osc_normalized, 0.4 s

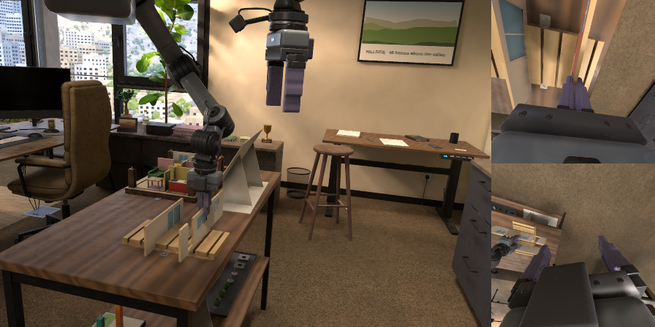R 367 -388 480, 0 0 -100, 0 -100 0, 94. L 279 0 116, 0 0 -100, 89 -46 0, 5. Base. Camera 143 -1060 544, 23 94 -25, 97 -22 5

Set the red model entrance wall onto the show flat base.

[0.000, 0.000, 0.000, 0.000, 0.000, 0.000, -1.00, -0.003, 0.012, 0.120, 0.000, 0.000, 0.000, 1.00, 0.000, 0.000, 0.000]
